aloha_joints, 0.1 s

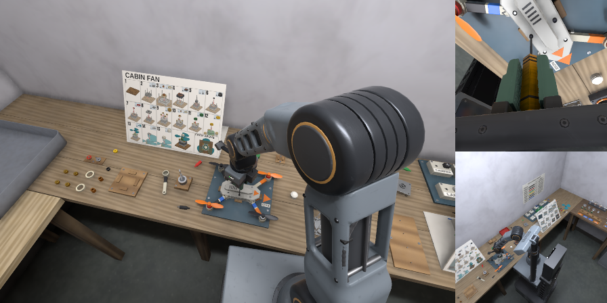R joints -31 21 124 0 35 -29, 377 187 129, 0 0 -100, 87 -50 1, 17. Torso joints 527. Base. Head 8 52. Camera 14 177 748, 61 9 -79, 14 -99 0
[-0.536, 0.359, 2.169, -0.008, 0.610, -0.503, 0.18, 0.527, 0.000, 0.000, 0.000, 0.141, 0.908]

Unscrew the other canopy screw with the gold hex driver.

[-0.533, 0.358, 2.171, 0.003, 0.607, -0.001, 0.00, 0.527, 0.000, 0.000, 0.000, 0.141, 0.908]
